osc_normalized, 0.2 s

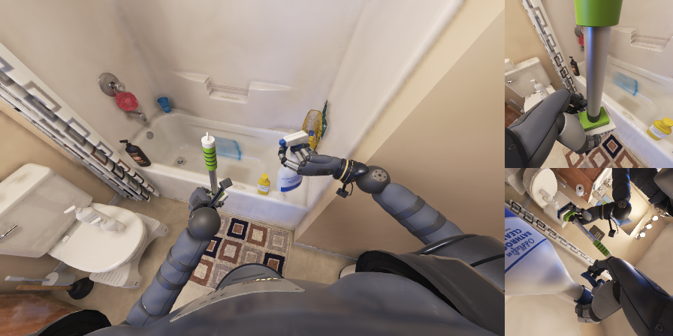R 448 -195 1134, 95 31 0, -31 95 0, 57, tips 16 11 124, 24 83 125, 7 83 125, -10 43 56, -22 42 51. L 411 75 958, 32 -32 -89, -71 -70 0, 48, tips 15 -15 124, 21 -78 125, 3 -77 125, -13 -78 122, -28 -89 109. Base. Head -10 54. Camera 124 -14 1517, 58 -10 -81, -17 -99 0

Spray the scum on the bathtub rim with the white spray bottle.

[0.000, 0.000, 0.000, 0.000, 0.000, 0.000, 0.12, 0.000, 0.000, 0.000, 0.000, 0.000, 0.000, 0.000, 0.000, 0.000, 0.000, 0.000, 0.000, 0.000, 0.000, 0.000, -0.002, -0.001, 0.001, 0.000, 0.000, 0.000, 0.30, 0.000, 0.000, 0.000, 0.000, 0.000, 0.000, 0.000, 0.000, 0.000, 0.000, 0.000, 0.000, 0.000, 0.000, 0.000, 0.000, 0.000, -0.133, 0.000, 0.000]
